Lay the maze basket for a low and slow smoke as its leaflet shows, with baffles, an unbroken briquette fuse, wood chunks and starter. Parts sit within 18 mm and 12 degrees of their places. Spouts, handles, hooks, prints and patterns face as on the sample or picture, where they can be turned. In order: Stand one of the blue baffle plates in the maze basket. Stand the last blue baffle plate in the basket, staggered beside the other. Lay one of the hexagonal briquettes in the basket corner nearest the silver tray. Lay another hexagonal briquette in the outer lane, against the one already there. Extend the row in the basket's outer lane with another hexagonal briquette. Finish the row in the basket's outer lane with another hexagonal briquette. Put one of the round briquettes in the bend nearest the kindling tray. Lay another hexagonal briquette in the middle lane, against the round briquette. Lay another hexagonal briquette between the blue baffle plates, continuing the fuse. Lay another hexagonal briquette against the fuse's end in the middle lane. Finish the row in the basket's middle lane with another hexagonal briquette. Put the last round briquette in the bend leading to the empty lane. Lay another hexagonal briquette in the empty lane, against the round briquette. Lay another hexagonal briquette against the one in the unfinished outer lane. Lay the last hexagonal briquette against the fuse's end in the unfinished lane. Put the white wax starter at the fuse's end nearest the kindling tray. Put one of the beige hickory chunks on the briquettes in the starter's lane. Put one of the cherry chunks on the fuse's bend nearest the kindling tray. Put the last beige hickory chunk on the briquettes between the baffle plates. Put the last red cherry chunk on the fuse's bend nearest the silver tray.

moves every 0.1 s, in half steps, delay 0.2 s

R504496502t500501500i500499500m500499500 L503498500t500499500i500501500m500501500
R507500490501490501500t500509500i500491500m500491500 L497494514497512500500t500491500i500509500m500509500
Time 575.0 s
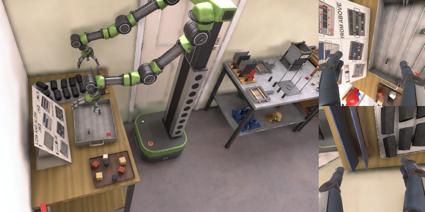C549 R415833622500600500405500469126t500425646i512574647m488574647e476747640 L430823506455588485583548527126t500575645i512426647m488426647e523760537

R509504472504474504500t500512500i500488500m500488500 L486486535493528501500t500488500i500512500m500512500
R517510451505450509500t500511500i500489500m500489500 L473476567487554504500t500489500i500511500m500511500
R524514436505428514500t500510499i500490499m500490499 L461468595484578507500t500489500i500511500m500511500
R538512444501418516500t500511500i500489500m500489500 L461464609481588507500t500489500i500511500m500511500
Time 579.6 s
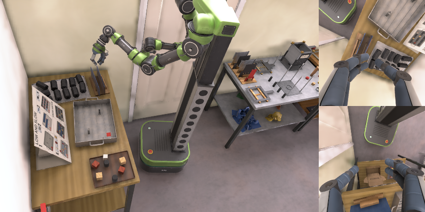C549 R524830634507598484536483408060t500461645i512538647m488538647e609777647 L439794588491599492426488434012t500515645i512486647m488486647e527763560

B496556434
B496550441
B497542451
B497532463
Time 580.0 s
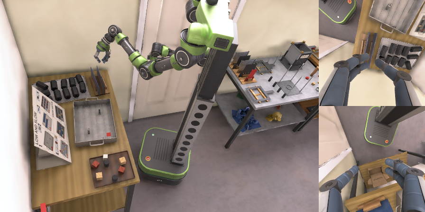C549 R538830622503598483516483403060t500461645i512538647m488538647e624777616 L445794595490599494414488451012t500515645i512486647m488486647e525763549

B498521475
B499510488
L504498507
hold
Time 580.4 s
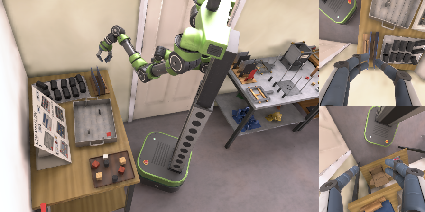C549 R543830615501599483506483402060t500461645i512538647m488538647e629777597 L448794597489599495409488460012t500515645i512486647m488486647e523763543

hold
hold
R502498493
hold
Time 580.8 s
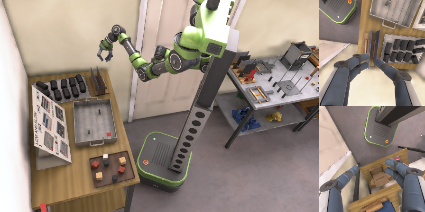C549 R544831616501598482506482402060t500461645i512538647m488538647e629777597 L449794599489599495409488460012t500515645i512486647m488486647e523763543

hold
hold
hold
hold
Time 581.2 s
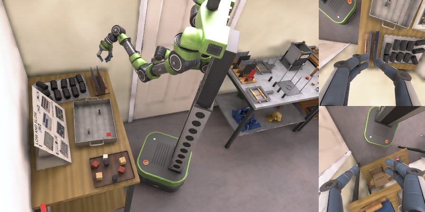C549 R544830615502598483506483402060t500461645i512538647m488538647e630777597 L448794597489599495409488460012t500515645i512486647m488486647e523763542

hold
hold
hold
R500502497 L502500496
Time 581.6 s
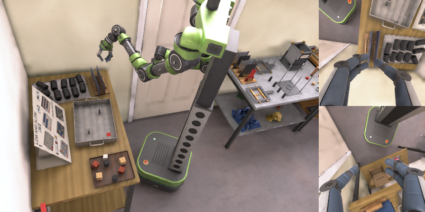C549 R544830616501598482506482402060t500461645i512538647m488538647e630777596 L449794598489599495409488460012t500515645i512486647m488486647e523763542

R501510499e497512500 L501510499e499510501
R501526499e497528500 L501526499e499528501
R501544499e500544500 L501544499e500544500
R501560499e500552500 L501560499e501554499
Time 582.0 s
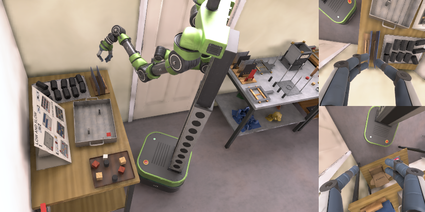C549 R544831616501598482506482402060t500461645i512538647m488538647e629777597 L449795598489599495409488460012t500515645i512486647m488486647e523764542

R501564499e500556500 L502564496e501556499
R502562496e500556500 L502562496e501556499
R502556496e499556501 L502556496e500554500
R502554496e499556501 L501554499e499554501
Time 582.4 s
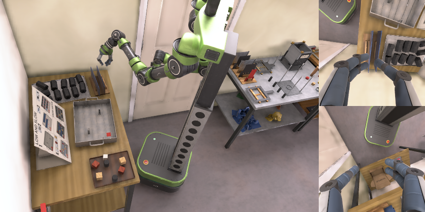C549 R544841616502598482506482402060t500461645i512538647m488538647e630785596 L449805598489599495409488460012t500515645i512486647m488486647e523771542

R501552499e499556499 L501552499e499554501
R501552499e499556499 L501550499e499554501
R501550499e499556499 L501550499e499554501
R501544499e497556500 L503542497e499554501
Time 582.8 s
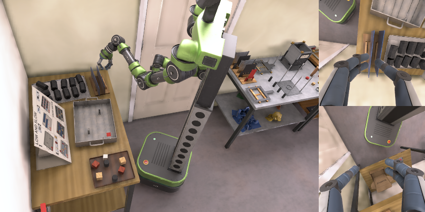C549 R544850616502598482506482402060t500461645i512538647m488538647e630794597 L449814598489599495409488460012t500515645i512486647m488486647e523780542

R501530499e497544500 L503530497e497540503
hold
L500504497
hold
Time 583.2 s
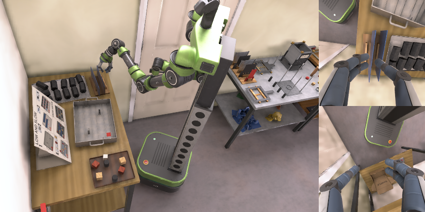C549 R544857616501598482506482402060t500461645i512538647m488538647e630803596 L449821598489599495409488460012t500515645i512486647m488486647e523789542

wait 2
L506498506
L508498512500502500500
L508508512
L507520507
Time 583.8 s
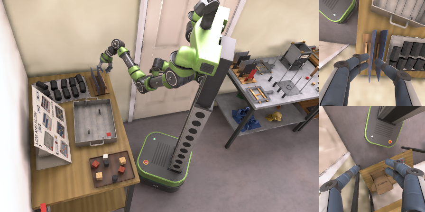C549 R544857616501598482506482402060t500461645i512538647m488538647e630804596 L449821598489599495409488460012t500515645i512486647m488486647e523790543

L506520503
R500498497
hold
hold
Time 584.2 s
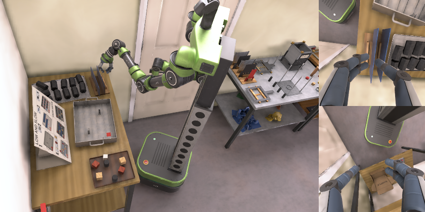C549 R544857616501598482506482402060t500461645i512538647m488538647e630804596 L450823600489599495409488461012t500515645i512486647m488486647e524790543

hold
L488520508
L474542519501502501500
L460566530
L454578536
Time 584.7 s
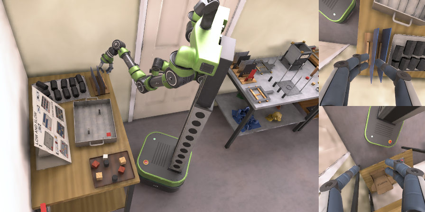C549 R544857616501598482506482402060t500461645i512538647m488538647e629804597 L449825600489599495409488461012t500515645i512486647m488486647e524790543

L458582532501502501500
L470578523
L481572512501502501500
L493562504
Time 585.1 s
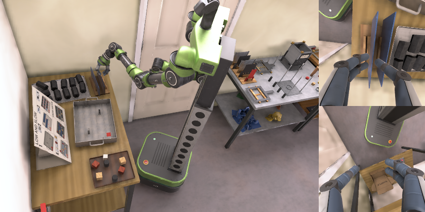C549 R543857616501598482506482402060t500461645i512538647m488538647e629804597 L442836606489599495408488462012t500515645i512486647m488486647e519784548

L499542499
hold
hold
hold
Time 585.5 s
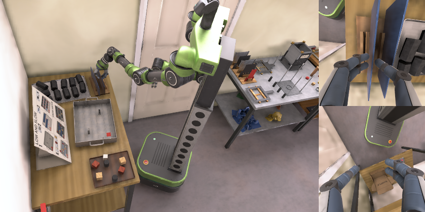C549 R544857616501598482506482402060t500461645i512538647m488538647e629804597 L440847608489599495408488463012t500515645i512486647m488486647e516780550

L503500497
hold
Lt500495500i500506500m500506500
hold
Lt500495500i500506500m500506500
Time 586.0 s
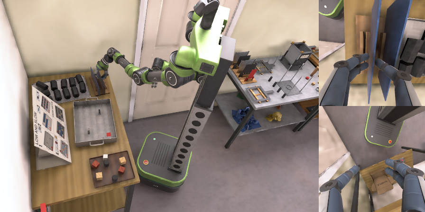C549 R544857616501598482506482402060t500461645i512538647m488538647e629804597 L440848608488599496408487463012t500515645i512486647m488486647e516780550

Lt500495500i500506499m500506499
Lt500495500i500505499m500505499
Lt500495498i500505498m500505498
Lt500484491i500513494m500513494
Lt500474483i500521488m500521488
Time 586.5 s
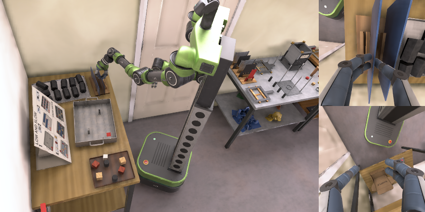C549 R544857616501598482506482402060t500461645i512538647m488538647e629804597 L440848608488599496408487463000t500510646i512492647m488492647e516780550

L500482497t500472481i500524486m500524486
L500456497
L502422496t500474483i500524487m500524487
L506394489t500475484
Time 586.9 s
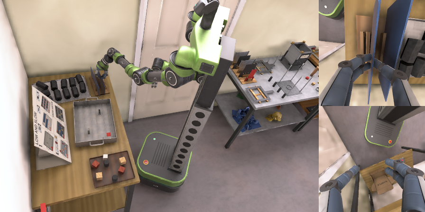C549 R544857616502598482506482402060t500461645i512538647m488538647e629804597 L440848608489599495408488463000t500507644i512493646m488493646e516780550

L518392466501502499500
L534416434502502496500
L549448404503502494500
L559472383503504494500
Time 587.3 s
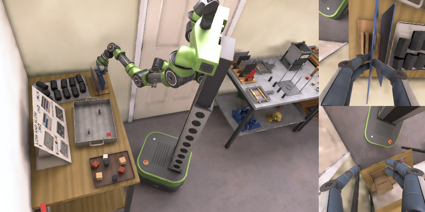C549 R544857616502598482506482402060t500461645i512538647m488538647e630804597 L440835606488599496408488463000t500506644i512493646m488493646e518783548

L563482371503504494500
L561488364503504494500
L556490361504504493500
L549492360504504493500
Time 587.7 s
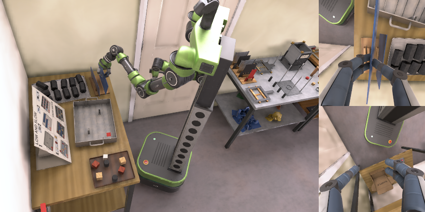C549 R544857616502598482506482402060t500461645i512538647m488538647e630804597 L449828590491600498407491464000t500506644i512493646m488493646e526796535

L542494358504504493500
L535496357503506492500
L529496354503506492500
L525496355504506490500
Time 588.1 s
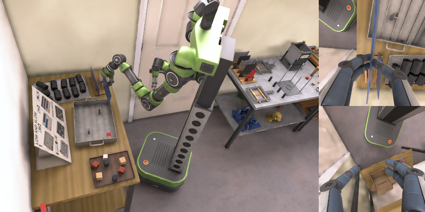C549 R544857616501598482506482402060t500461645i512538647m488538647e629804596 L457827567495600501406496466000t500506644i512493646m488493647e536805519

L521496353504506490500
L516496355506506492500
L509496353504506493500
L499496354503506492500
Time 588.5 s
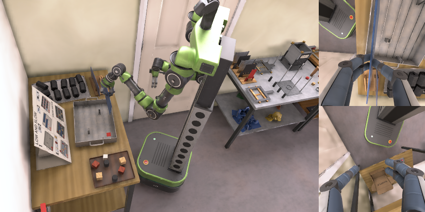C549 R544857615501598482506482402060t500461645i512538647m488538647e629804596 L461827544500600504405501470000t500506644i512493646m488493647e544810506

L484498358504506490500t500476485i500525486m500525486
L465500365504506490500
L459510387503506492500
L467524419
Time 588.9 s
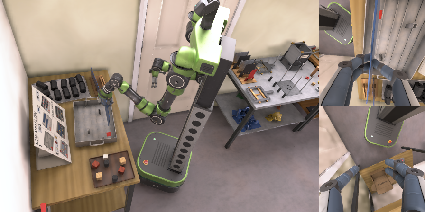C549 R544857615501598482506482402060t500461645i512538647m488538647e629804596 L461827520506600507404507473000t500506644i512493646m488493647e548811499

L481528451500502497500
L494520476
hold
L501500499
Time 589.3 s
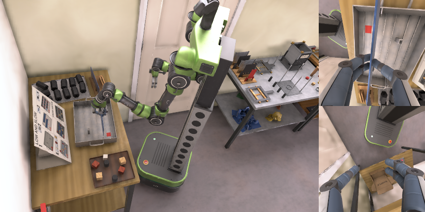C549 R543857615502598483506483402060t500461645i512538647m488538647e629804596 L456831505510599508404512476000t500507644i512493646m488493646e545810497

hold
hold
hold
hold
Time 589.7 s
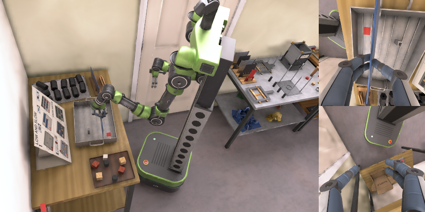C549 R544857615502598483506483402060t500461645i512538647m488538647e629804597 L455833504510599508404512476000t500507644i512493646m488493646e545810497

L501494501
L503494503
hold
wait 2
L503504500503502497500
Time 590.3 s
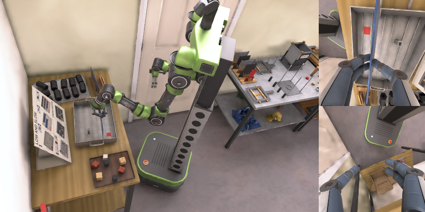C549 R543857615502598483506483402060t500461645i512538647m488538647e629804597 L455832504510599508404512476000t500507644i512493646m488493646e545810497

L503512500
L503520500502502496500
L503522500
L503522497
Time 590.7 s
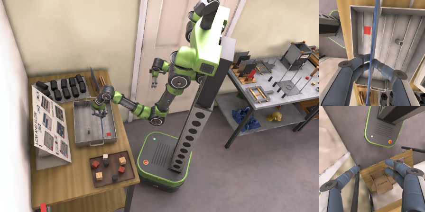C549 R543857615502598483506483402060t500461645i512538647m488538647e629804597 L455834504511599509404513477000t500507644i512493646m488493646e545810497

L504522496
L503522497
L501524499497500500500
L501532501496500498500
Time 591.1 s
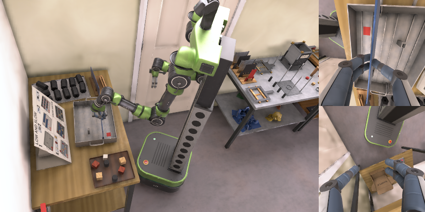C549 R543857615502598483506483402060t500461645i512538647m488538647e629804597 L455838504513599509404514477000t500507644i512493646m488493646e546811497

L501542504494500500500
L500546506494500500500
L501546507494500500500
L501530504
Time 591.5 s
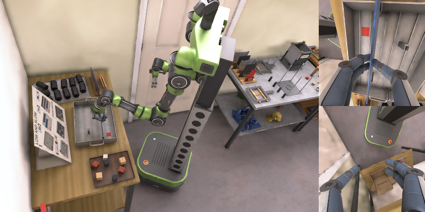C549 R543857615502598483506483402060t500461645i512538647m488538647e629804597 L455845504513599507404514477000t500507644i512493646m488493646e547811497

L503516503497500500500
Lt500476486i500525485m500526485
L503498500
hold
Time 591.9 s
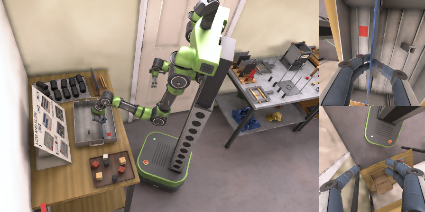C549 R543857615502598483506483402060t500461645i512538647m488538647e629804597 L455850505513599504404514476000t500507644i512493646m488493646e548811497

hold
L503498500t500487494i500513494m500514494
Lt500499500i500501500m500501500
Lt500501500i500499500m500499500
Lt500503500i500497500m500497500
Lt500503499i500497499m500497499
Lt500508500i500491499m500491499
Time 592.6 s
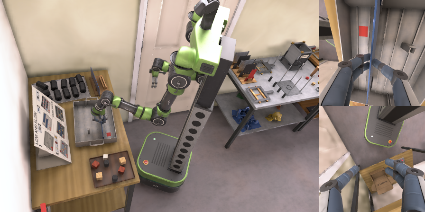C549 R544857615501598483506482402060t500461645i512538647m488538647e629804597 L455850505513599504404514476000t500509645i512491647m488491647e549811497

Lt500510501i500491500m500491500
Lt500507501i500493500m500493500
Lt500504501
hold
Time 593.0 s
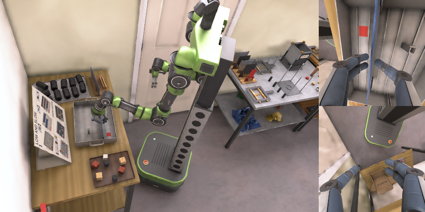C549 R543857615502598483506482402060t500461645i512538647m488538647e629804597 L455850505513599504404514476016t500517645i512483646m488484647e549811497

L501486499
L501464499
L500444503
L500436511
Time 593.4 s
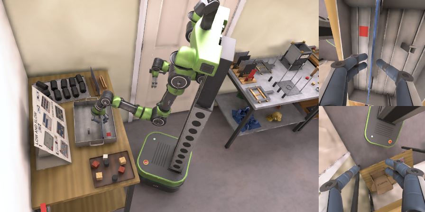C549 R543857615502598483506482402060t500461645i512538647m488538647e629804597 L455849505513599504404514476020t500519645i512482646m488482647e549811497

L496440540503498503500
L491450578506496506500
L486462616507492507500
L484466642510490510500
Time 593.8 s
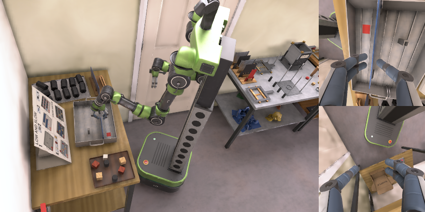C549 R543857615502598483506483402060t500461645i512538647m488538647e629804597 L455840508512599505404513476020t500519646i512482646m488482647e546811497

L481468659511490512500
L482470666512490510500
L482470669512490510500
L483470668512490513500
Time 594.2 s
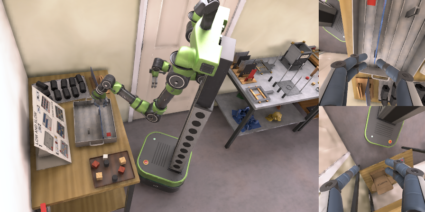C549 R543857615502598483506483402060t500461645i512538647m488538647e629804597 L451834531507599510405509472020t500519646i512482646m488482647e541809502

L482470666512490513500
L482470666512490513500
L482472664512490513500
L482476658510490513500
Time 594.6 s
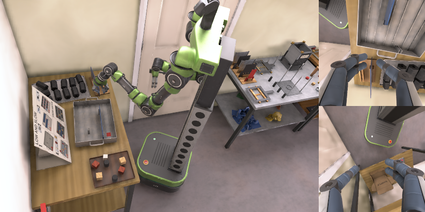C549 R544857615502598483506483402060t500461645i512538647m488538647e629804597 L448830559499599516406505467020t500519646i512482646m488482647e534806512

L485492633508490512500
L491514595
L497524552504496504500
L499520523
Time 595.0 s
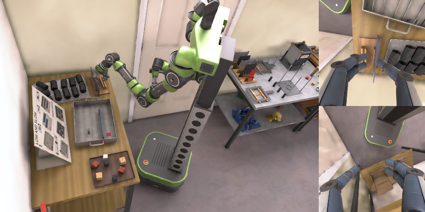C549 R544857616502598483506482402060t500461645i512538647m488538647e629804597 L444827584492597521408501461020t500519646i512482646m488482647e527801524

hold
hold
hold
hold
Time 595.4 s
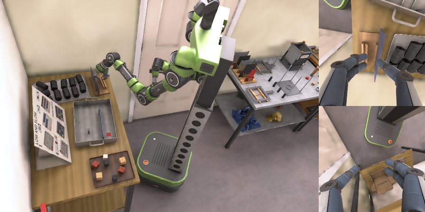C549 R544857615501598483506482402060t500461645i512538647m488538647e629804597 L444830588491597522408500460020t500519646i512482646m488482647e527800527

hold
hold
L502498496
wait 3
L486510511
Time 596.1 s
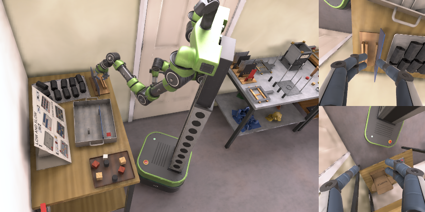C549 R544857616501598482506482402060t500461645i512538647m488538647e629804597 L444830588491597522408500460020t500519646i512482646m488482647e527800527

L471520528
L452534546
L443540557501498501500
L442548558
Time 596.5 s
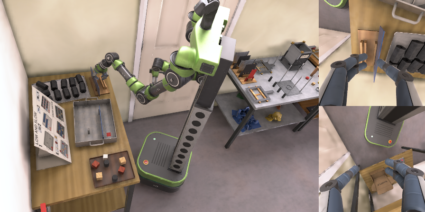C549 R544857615501598483506482402060t500461645i512538647m488538647e629804597 L441833591491597522408500460020t500519646i512482646m488482647e525799528

L449550551
L467556535
L481560518
L494560506
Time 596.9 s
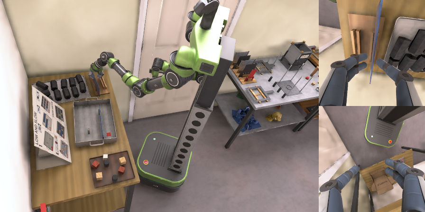C549 R543857616502598482506482402060t500461645i512538647m488538647e629804597 L431841600490597522409500460020t500519646i512482646m488482647e518791535

L500554500
L501538499
hold
hold
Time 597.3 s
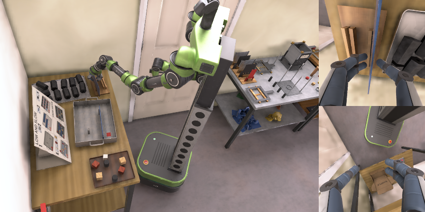C549 R544857616501598483506482402060t500461645i512538647m488538647e630804597 L430850601490597522409500460020t500519646i512482646m488482647e515788538

hold
hold
Lt500495500i500504500m500505500
hold
Lt500495500i500504500m500505500
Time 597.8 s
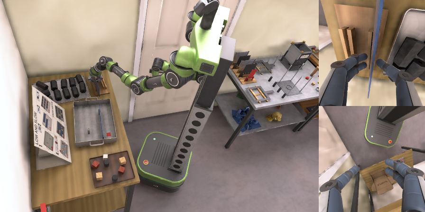C549 R544857616501598482506482402060t500461645i512538647m488538647e629804597 L430852601490597523409500460020t500519646i512482646m488482647e515788538

Lt500495500i500505500m500505500
Lt500495500m500505500
Lt500495500i500505500m500505500
Lt500495500i500505500m500505500
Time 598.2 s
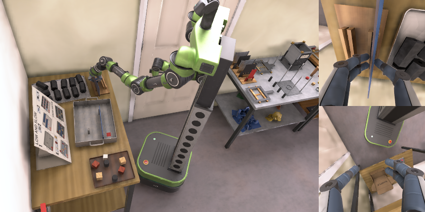C549 R544857616501598482506482402060t500461645i512538647m488538647e629804597 L430852601490597522409500460008t500513646i512487646m488488647e515788538

Lt500495500i500505500m500505500
Lt500499500i500505500m500501500
Lt500494497i500504498m500505498
L501484499t500483490i500512494m500514493
L501456499t500473483i500520489m500522488
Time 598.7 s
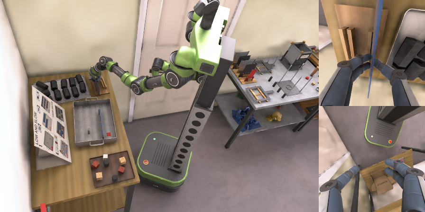C549 R544857616501598482506482402060t500461645i512538647m488538647e629804597 L430852601490597523409500460000t500509646i512491647m488491647e515788538

L500422494t500471480i500523487m500524486
L500392486t500472482
L501390460501502499500
L500414422500506497500t500473483
